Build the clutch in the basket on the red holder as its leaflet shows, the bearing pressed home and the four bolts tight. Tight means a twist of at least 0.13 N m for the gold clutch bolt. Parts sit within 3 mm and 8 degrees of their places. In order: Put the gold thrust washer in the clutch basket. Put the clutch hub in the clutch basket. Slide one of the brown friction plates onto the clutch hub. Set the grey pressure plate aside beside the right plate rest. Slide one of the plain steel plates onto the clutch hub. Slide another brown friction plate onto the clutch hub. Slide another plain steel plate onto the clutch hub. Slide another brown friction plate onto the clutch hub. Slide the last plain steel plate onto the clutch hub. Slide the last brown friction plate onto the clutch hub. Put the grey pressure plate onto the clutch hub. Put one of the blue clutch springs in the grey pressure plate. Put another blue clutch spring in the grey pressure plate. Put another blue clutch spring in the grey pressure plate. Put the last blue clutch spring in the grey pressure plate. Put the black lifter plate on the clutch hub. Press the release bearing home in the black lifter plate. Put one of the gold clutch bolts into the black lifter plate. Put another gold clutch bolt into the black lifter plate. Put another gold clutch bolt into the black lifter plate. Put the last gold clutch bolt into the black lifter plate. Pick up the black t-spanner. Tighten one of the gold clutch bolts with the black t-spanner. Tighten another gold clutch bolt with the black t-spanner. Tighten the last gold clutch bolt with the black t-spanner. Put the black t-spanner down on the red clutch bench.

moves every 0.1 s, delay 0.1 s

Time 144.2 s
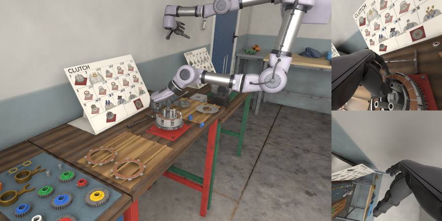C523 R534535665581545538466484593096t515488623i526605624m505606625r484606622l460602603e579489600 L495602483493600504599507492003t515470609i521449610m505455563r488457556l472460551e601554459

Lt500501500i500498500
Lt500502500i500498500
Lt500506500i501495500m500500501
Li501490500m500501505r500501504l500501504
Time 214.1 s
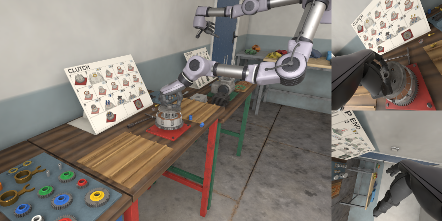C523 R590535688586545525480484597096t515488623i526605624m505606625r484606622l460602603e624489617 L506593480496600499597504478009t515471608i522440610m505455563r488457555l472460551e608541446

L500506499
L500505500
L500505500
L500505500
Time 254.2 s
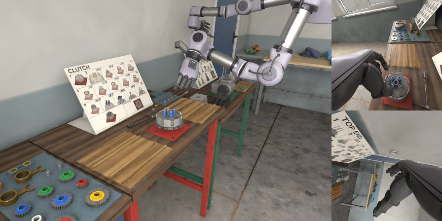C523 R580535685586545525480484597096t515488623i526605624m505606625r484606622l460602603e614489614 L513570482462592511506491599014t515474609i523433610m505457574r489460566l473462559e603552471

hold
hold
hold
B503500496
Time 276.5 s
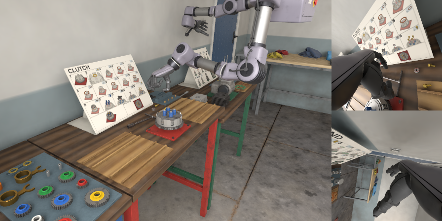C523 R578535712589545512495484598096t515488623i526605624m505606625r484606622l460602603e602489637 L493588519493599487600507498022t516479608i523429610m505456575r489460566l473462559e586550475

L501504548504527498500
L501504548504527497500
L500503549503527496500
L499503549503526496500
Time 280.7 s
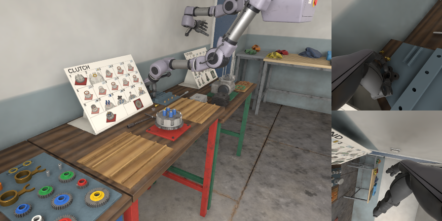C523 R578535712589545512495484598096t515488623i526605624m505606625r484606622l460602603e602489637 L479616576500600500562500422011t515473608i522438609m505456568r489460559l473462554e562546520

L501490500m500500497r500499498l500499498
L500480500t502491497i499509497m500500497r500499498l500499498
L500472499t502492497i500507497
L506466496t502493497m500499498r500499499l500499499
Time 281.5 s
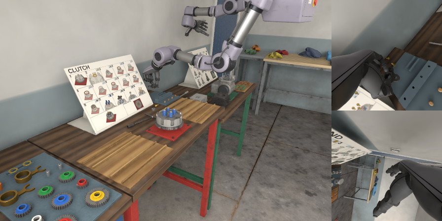C523 R578535712589545512495484599096t515488623i526605624m505606625r484606622l460602603e602489637 L485596573499600500562500422011t515473609i522439610m505455562r488457556l472460551e568551512

L524465465500488499500
L519477457500481499500
L514487452500476499500
L510495450500474499500
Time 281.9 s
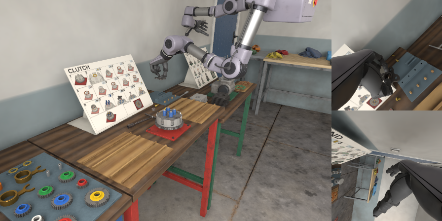C523 R578535712589545512495484599096t515488623i526605624m505606625r484606622l460602603e602489637 L495581558499600501575501434011t515472609i522439610m505455562r488457556l472460551e578554498

L507499451500473500500
L506501451500472500500
L507501451500472500500
L507500451499473500500
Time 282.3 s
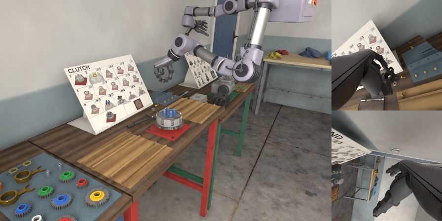C523 R578535712589545512495484599096t515488623i526605624m505606625r484606622l460602603e602489637 L499580537500600501595501468011t515472609i522439610m505455562r488457556l472460551e584552480

L506500451499473499500
L506500451500472500500
L506500450499472500500
L507500452499473500500
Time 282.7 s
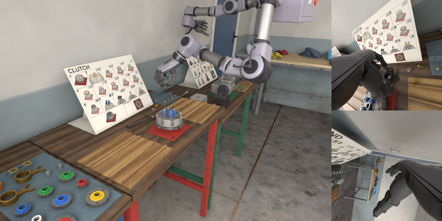C523 R578535712589545512495484599096t515488623i526605624m505606625r484606622l460602603e602489637 L501580516499600501600501509011t515472609i522439610m505455562r488457556l472460551e586545462

L507500450499472500500
L506501451500473500500
L506504451500473499500
L506514456499475499500
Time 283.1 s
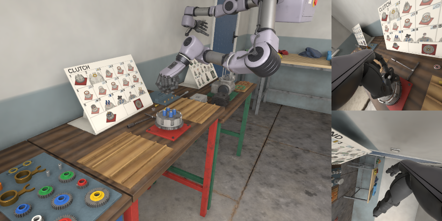C523 R578535712589545512495484599096t515488623i526605624m505606625r484606622l460602603e602489637 L505580495499600501588501548011t515472609i522439610m505455562r488457556l472460551e582532444

L505525466499480500500
L504529481500488500500
L501524492
L499513498
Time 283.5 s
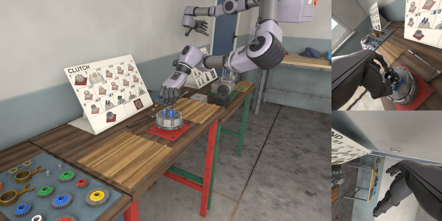C523 R578535712589545512495484598096t515488623i526605624m505606625r484606622l460602603e602489637 L507589480499600500571500571011t515472609i522439610m505455562r488457556l472460551e582526439

hold
L500501500
hold
hold
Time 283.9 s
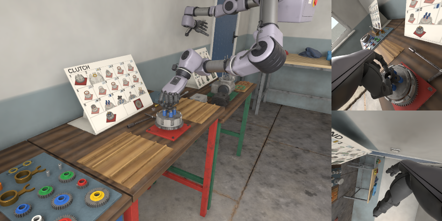C523 R578535712589545512495484598096t515488623i526605624m505606625r484606622l460602603e602489637 L506592480499600500570501571011t515472608i522439610m505455562r488457556l472460551e584529441

L500499500500499500500
L501500500502495503500
L501500500504491506500
L502501500504491506500
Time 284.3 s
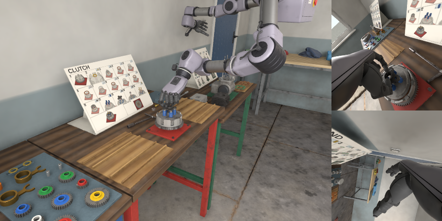C523 R578535712589545512495484598096t515488623i526605624m505606625r484606622l460602603e602489637 L507592480497600501568501573011t515472608i522439610m505455562r488457556l472460551e584530442

L501501500502494504500
L500503500501497502500
L500504500
hold
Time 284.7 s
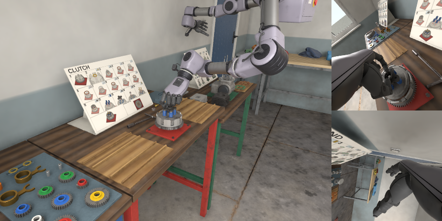C523 R578535712589545512495484598096t515488623i526605624m505606625r484606622l460602603e602489637 L507593480491599505560502580011t515472608i522439610m505455562r488457556l472460551e587531443

Lt503491497i499509495
hold
hold
L500501500t501496499i499505498
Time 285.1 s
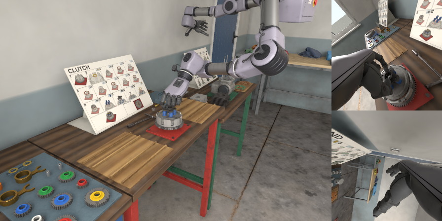C523 R578535712589545512495484598096t515488623i526605624m505606625r484606622l460602603e602489637 L507594480491599505560502580011t515472608i522439610m505455562r488457556l472460551e587532443

Lt499500500i500501500
Lt500501500i500499500
hold
Lt500502500i500498500
Lt500502500i500498500
Lt500505500i501494500m500500501
Li501493500m500501505r500502505l500501504
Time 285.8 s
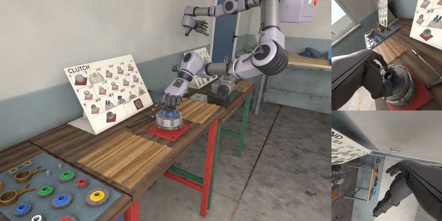C523 R578535712589545512495484598096t515488623i526605624m505606625r484606622l460602603e602490637 L507594480491599505560502580014t515474608i522437610m505455562r488457556l472460551e587532443

Lt501502500m500501506r500503506l501502505
Lt500499500m500500506r500503507l501502506
Lt500499500m500500506r500501505l500501504
Lt500499500i500500499m500500505r500500504l500500503
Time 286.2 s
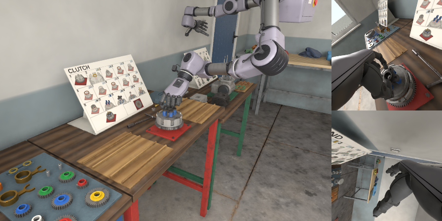C523 R578535712589545512495484598096t515488623i526605624m505606625r484606622l460602603e602489637 L507594480491599505560502580020t515478608i523430610m505456568r489460562l473462556e587532443

Lm500501504
Ll500500501
hold
L499496502i500501500
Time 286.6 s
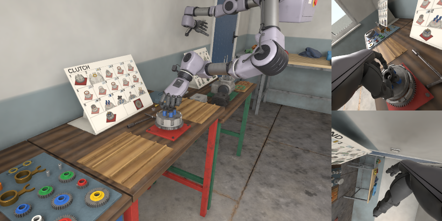C523 R578535712589545512495484598096t515488623i526605624m505606625r484606622l460602603e602489637 L507594480491599505560502580019t515477608i523430609m505457574r489460566l473462559e587532443

L498488505500502499500t501497499i500503499m500500499r500500499l500500499
L494489515500506499500t501500500i500501500m500500501r500500501l500500501
L488500528499512498500t501496499i500503499m500500499r500500499l500500499
L485511542498517498500t500500501i500499501m500500501r500500501l500500501
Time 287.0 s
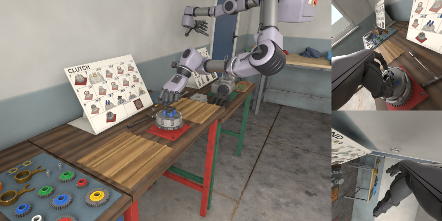C523 R578535712589545512495484599096t515488623i526605624m505606625r484606622l460602603e602489637 L505591484492600505565501576017t516476608i523432609m505457574r489460566l473462559e585532444

L482516549498519498500
L481516550498520498500
L481516550497521498500
L481516550497521498500
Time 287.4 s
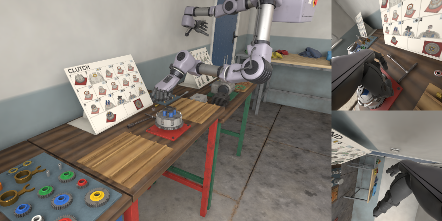C523 R578535712589545512495484598096t515488623i526605624m505606625r484606622l460602603e602489637 L497597505497600503584500554016t516475609i523431610m505457574r489460566l473462560e587547466

L481516551498521499500
L481517549498520499500
L483519545498518499500
L488521534498514500500
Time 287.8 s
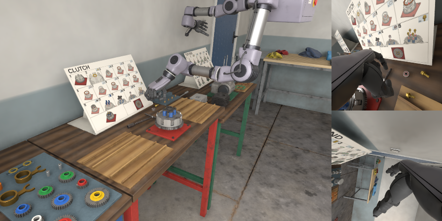C523 R578535712589545512495484598096t515488623i526605624m505606625r484606622l460602603e602489637 L489604526501600499596499527017t516475609i523431610m505457575r489460566l473462560e584553487

L494522517499508500500
L499518505500503500500
L500509500
L500502500
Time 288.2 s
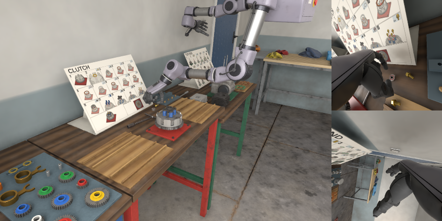C523 R578535712589545512495484598096t515488623i526605624m505606625r484606622l460602603e602489637 L487612533501600498599499516017t516475609i523431610m505457575r489460566l473462560e581554497

hold
hold
L500508499501500501500
L500514499
L500515499501500501500
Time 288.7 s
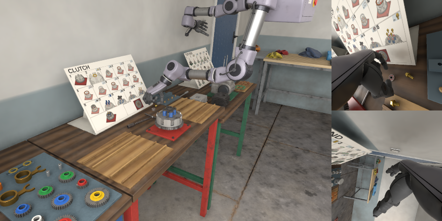C523 R578535712589545512495484598096t515488623i526605624m505606625r484606622l460602603e602489637 L487613533500600498599500517017t516475609i523431610m505457575r489460566l473462560e581554497

L499512500
L500508500
L500504500
hold
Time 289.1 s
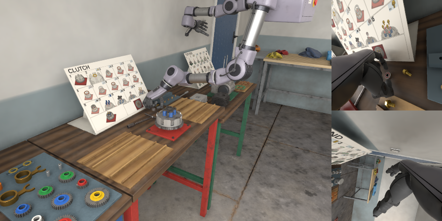C523 R578535712589545512495484598096t515488623i526605624m505606625r484606622l460602603e602489637 L487618533499600499599501517017t516475609i523431610m505457575r489460566l473462560e581554498

hold
Lt500499500i500502500
Lt500495500i500505500
hold
Li500505500
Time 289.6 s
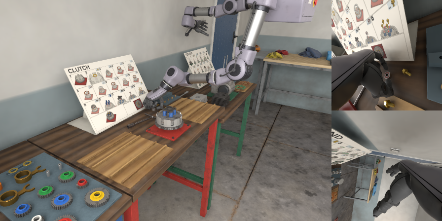C523 R578535712589545512495484598096t515488623i526605624m505606625r484606622l460602603e602489637 L487619533499600499599501517014t516474609i523433610m505457575r489460566l473462560e581554498

Li500505500
Li500505500
Lt500501500i500501500
Lt500500499i500502499m500500499r500500499l500500499
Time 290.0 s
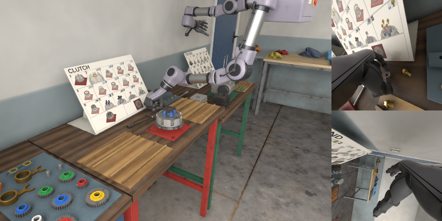C523 R578535712589545512495484598096t515488623i526605624m505606625r484606622l460602603e602489637 L487619533499600499599501517008t516471609i522439610m505457575r489460566l473462560e581554498

Lt500496497i500504497m500500497r500500497l500500497
Lt501495497i500505497
Lt501493498i500506498m500500497r500500497l500500497
Lm500500497r500500497l500500498
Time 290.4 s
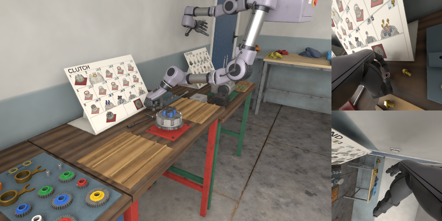C523 R578535712589545512495484598096t515488623i526605624m505606625r484606622l460602603e602489637 L487619533499600499599501517007t516470607i522440609m505457572r489460564l473462557e581554498

Lm500500497r500500497l500500498
Li500507497m500500497r500500497l500500498
Lm500500497r500499497l500500498
hold
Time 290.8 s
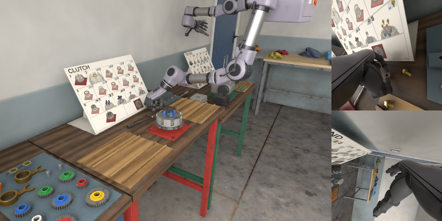C523 R578535712589545512495484598096t515488623i526605624m505606625r484606622l460602603e602489637 L487619533499600499599501517006t516470608i522441610m505457568r489460560l473462555e581554498

L500496500t501495498i500505497m500500497r500499498l500499498
L500491500t501497499i500504498r500499498
L500482500m500499498r500499499
L500473500r500499500l500499500
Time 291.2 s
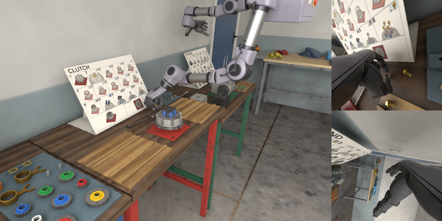C523 R578535712589545512495484598096t515488623i526605624m505606625r484606622l460602603e602490637 L487617533499600499599501517007t515470608i522441610m505457565r488459557l473461552e581554497

L500467499500499500500m500499500
L502465494500497500500t501496499
L508470478500490500500
L515479461500483499500t501495498i500505497
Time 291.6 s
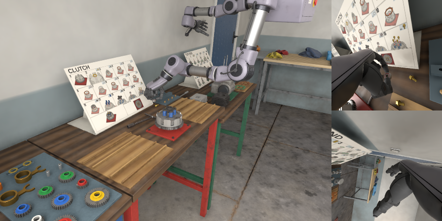C523 R578535712589545512495484598096t515488623i526605624m505606625r484606622l460602603e602489637 L487603532499600500598501519007t516470608i522441610m505455564r488458557l472461552e582554494

L518483453500479499500t501494498m500500499r500499499l500499499
L518484452500478500500t501493497i500506496
L518484451500477500500t501492497i500507496
L518485451500477499500t501491496i499508496m500500499l500500499
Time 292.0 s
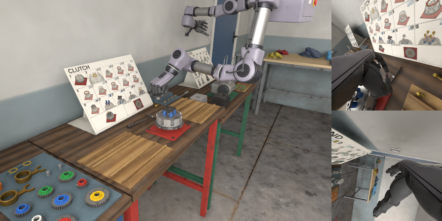C523 R578535712589545512495484599096t515488623i526605624m505606625r484606622l460602603e602489637 L494595513499600500589501545007t515470609i522441609m505455564r488457556l472460552e585552478

L518485451500477499500
L518485451499478499500
L517487453499478499500
L515493459500481499500
